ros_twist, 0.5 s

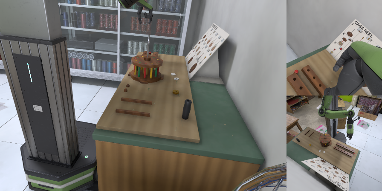R 400 -403 995, 8 -2 -100, 45 -89 5, 26, tips 15 18 124, 15 76 125, 6 43 74, -10 40 66. Base. Camera -874 -627 1169, 87 14 -48, 19 -98 7

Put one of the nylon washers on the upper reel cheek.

twist: {linear: {x: 0.002, y: 0.002, z: 0.001}, angular: {x: 0.00, y: 0.00, z: 0.00}}
gripper: {position: 0.027}
thumb: {thumb_x: 0.000, thumb_y: 0.000, thumb_z: 0.000}
index: {index_x: 0.000, index_y: 0.000, index_z: 0.000}
middle: {middle_x: 0.000, middle_y: 0.000, middle_z: 0.000}
ring: {ring_x: 0.000, ring_y: 0.000, ring_z: 0.000}
cmd_vel: {linear: {x: 0.000, y: 0.000}, angular: {z: -0.177}}
